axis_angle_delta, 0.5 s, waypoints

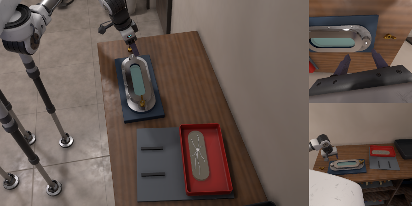R 635 113 125, 26 3 -96, -46 88 -10, 64. Camera 813 -803 990, -6 60 -80, 99 10 1

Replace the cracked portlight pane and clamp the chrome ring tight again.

position: -3.6 10.4 -2.7; rotation: -0.02 0.80 -0.60 18.1
